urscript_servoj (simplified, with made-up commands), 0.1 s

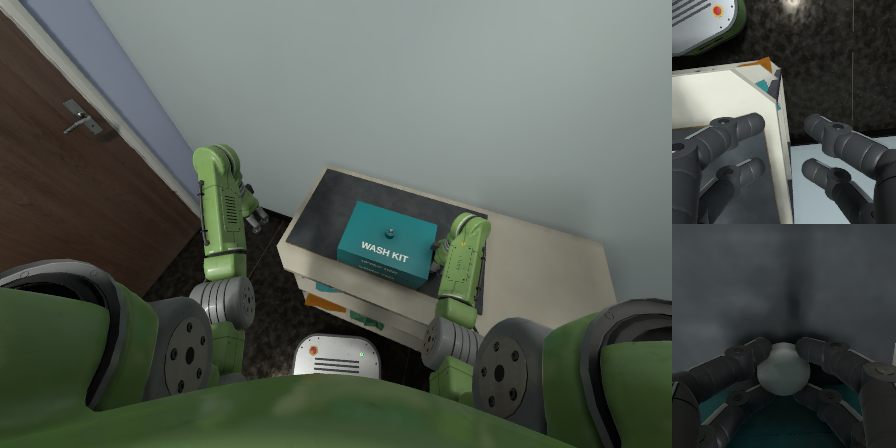R joints 21 -30 72 50 143 113 -38, 421 -330 49, 0 0 -100, -94 35 0, 15, tips 19 -15 146, 18 16 146, -18 14 146, -18 -15 146. L joints 15 -23 86 50 121 148 -11, 465 297 201, 0 -1 -100, 44 90 -1, 27, tips 19 21 146, 18 -22 147, -18 -22 147, -18 22 146. Torso joints 781. Base. Camera 101 4 813, 52 4 -85, 7 -100 0
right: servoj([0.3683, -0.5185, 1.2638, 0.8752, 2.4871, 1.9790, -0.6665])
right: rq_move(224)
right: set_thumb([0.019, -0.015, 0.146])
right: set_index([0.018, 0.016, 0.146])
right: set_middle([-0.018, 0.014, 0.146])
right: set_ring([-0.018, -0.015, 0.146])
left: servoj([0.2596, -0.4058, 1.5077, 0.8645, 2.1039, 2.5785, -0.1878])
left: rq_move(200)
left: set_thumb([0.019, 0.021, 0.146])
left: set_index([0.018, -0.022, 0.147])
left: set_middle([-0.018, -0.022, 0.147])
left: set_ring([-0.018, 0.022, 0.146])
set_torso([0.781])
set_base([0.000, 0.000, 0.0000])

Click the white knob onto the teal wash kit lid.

right: servoj([0.3693, -0.5475, 1.3298, 0.8887, 2.4477, 2.0536, -0.7069])
right: rq_move(255)
right: set_thumb([0.019, -0.007, 0.143])
right: set_index([0.018, 0.004, 0.141])
right: set_middle([-0.018, 0.001, 0.141])
right: set_ring([-0.018, -0.002, 0.141])
left: servoj([0.2599, -0.4070, 1.5081, 0.8653, 2.1041, 2.5785, -0.1880])
left: set_index([0.018, -0.021, 0.147])
left: set_middle([-0.018, -0.021, 0.146])
set_base([0.000, 0.000, 0.0004])
